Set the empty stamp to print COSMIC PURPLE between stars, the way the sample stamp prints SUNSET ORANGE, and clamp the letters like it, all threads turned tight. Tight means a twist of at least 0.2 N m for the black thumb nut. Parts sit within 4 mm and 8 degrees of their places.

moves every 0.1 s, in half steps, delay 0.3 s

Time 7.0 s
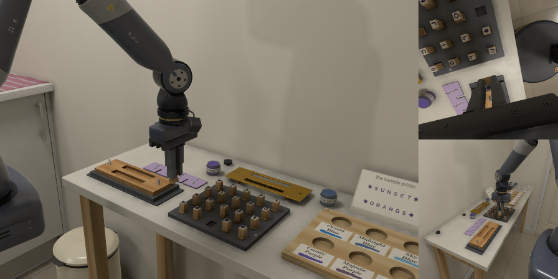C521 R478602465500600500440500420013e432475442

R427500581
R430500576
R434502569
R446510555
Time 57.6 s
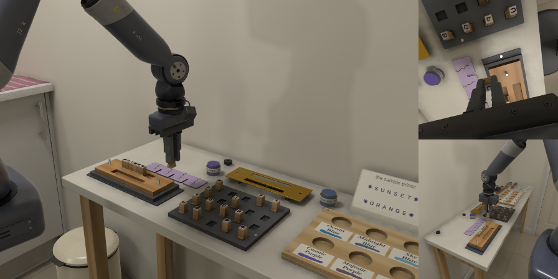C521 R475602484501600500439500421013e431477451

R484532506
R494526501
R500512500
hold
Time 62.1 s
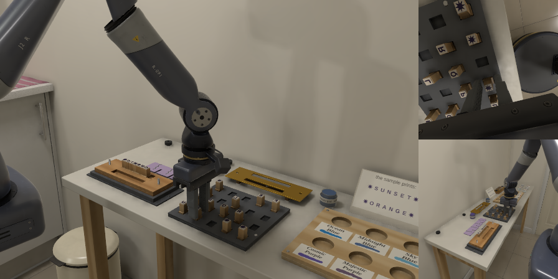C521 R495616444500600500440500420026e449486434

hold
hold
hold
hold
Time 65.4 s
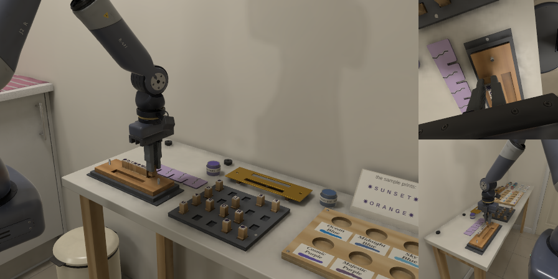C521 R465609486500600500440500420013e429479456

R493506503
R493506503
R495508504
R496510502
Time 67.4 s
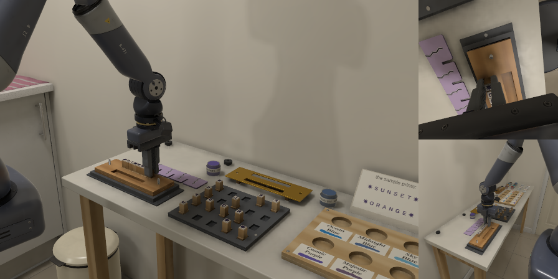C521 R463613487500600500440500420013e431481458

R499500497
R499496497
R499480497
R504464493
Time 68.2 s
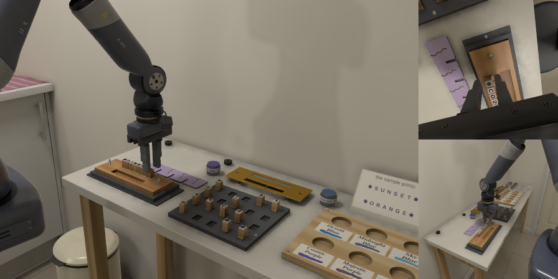C521 R464608486500600500440500420026e429479456

R568500420
R568500420
R568500420
R567498422
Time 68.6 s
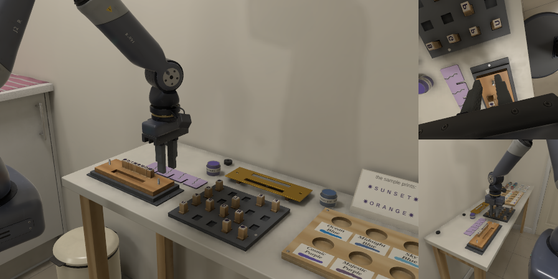C521 R474603474500600500440500420026e432476447

R568498420
R564500422
R564500422
R563502427
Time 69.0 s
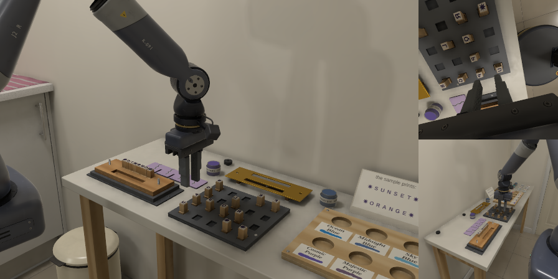C521 R491603455500600501440500420026e439479438

R555506436
R543516450
R527536467
R513550484
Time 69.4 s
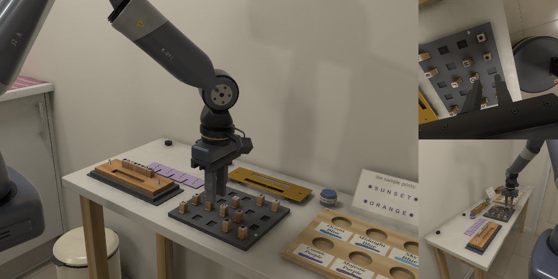C521 R506604438500600501440500420026e447483430

R503548495
R500538500
R497520501
hold
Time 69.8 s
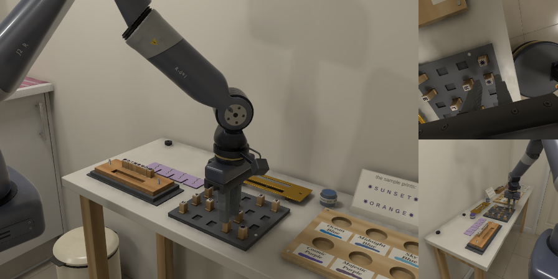C521 R511612432500600500440500420026e454489426

hold
hold
hold
hold
hold
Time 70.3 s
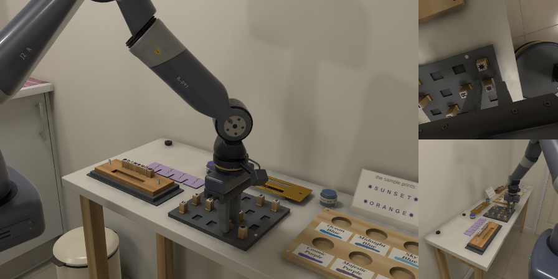C521 R511616432500600500440500420026e456492426

R497498501
hold
hold
R500500500500502500481
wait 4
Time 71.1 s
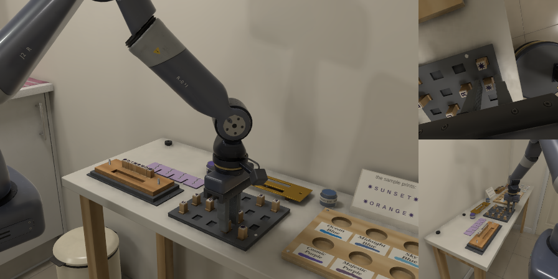C521 R511616433500600500439500420025e456492426

R498498499
R498496499
R497478501
R497456501
R484440513
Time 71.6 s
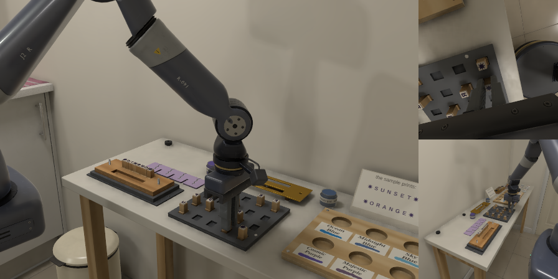C521 R511616433500600500439500421013e456492426

R462434532
R441450549
R426476561
R419496566
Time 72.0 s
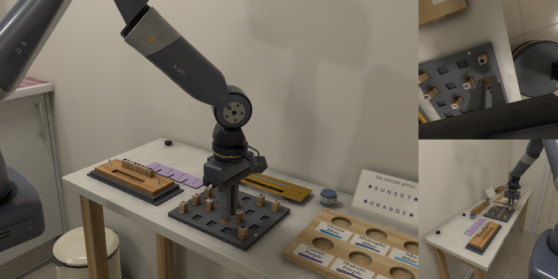C521 R510610433500600500439500421013e452487427

R420500569
R419500571
R417498570
R419498566
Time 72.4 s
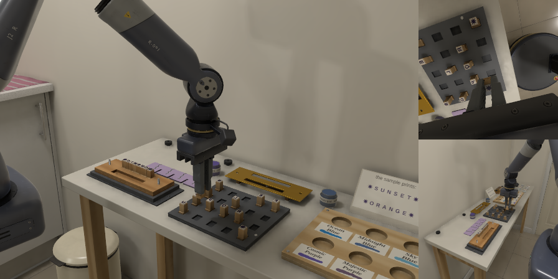C521 R497601444500600500439500421013e441479433

R421500568
R420500569
R417498570
R419498566
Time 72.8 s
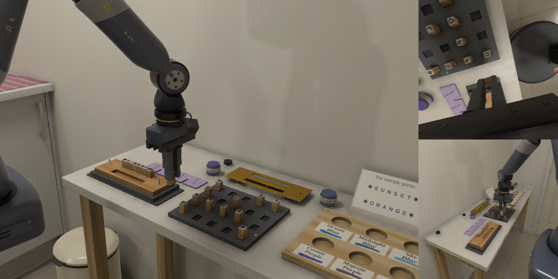C521 R477601461500600500439500421013e432474440

R420500569
R422500566
R427500562
R437506554
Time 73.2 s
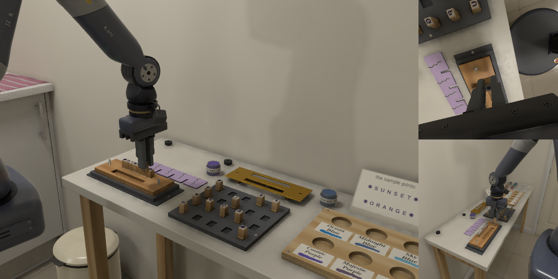C521 R459601476501600500439500421013e423472448

R452516540
R472526524
R488534511
R496526502
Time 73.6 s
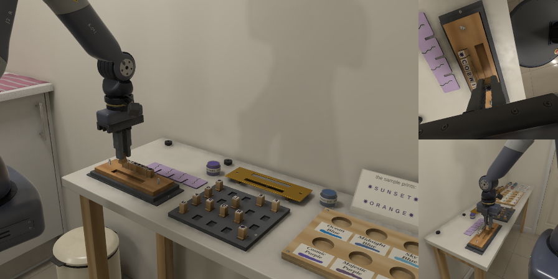C521 R445602489501600499439500421013e415472455

hold
R499502497
R501500498
hold
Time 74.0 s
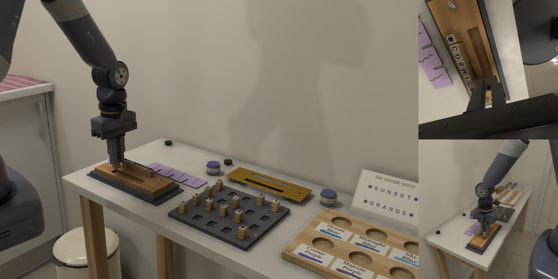C521 R439608494500600500439500421013e416475461

hold
hold
R502498497
hold
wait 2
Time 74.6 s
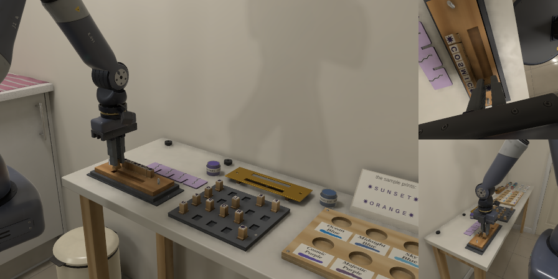C521 R439609494500600500439500421013e416475461

R498500499
R497504501
R494506501
R493508503
R494508501
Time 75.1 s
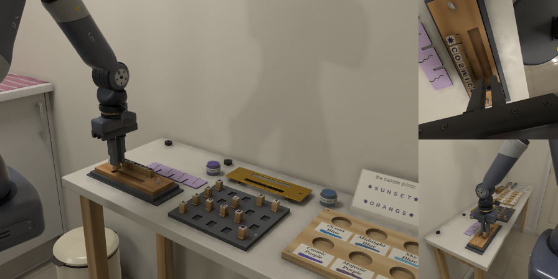C521 R440609493500600500439500421013e416475461

R497510501
R500510500
R500508500
R497508501
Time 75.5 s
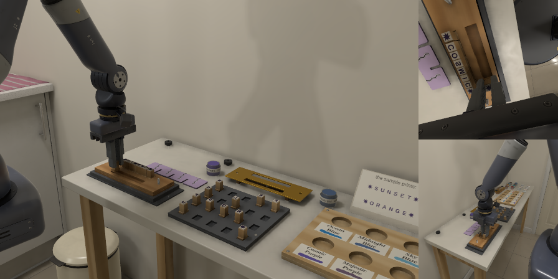C521 R438610494500600500439500421013e417476462

hold
hold
R498500499503498499513
hold
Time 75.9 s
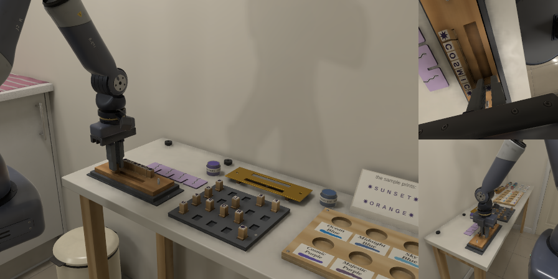C521 R438613494500600500439500421013e418477464

R501498498500500500500
hold
hold
R498488499
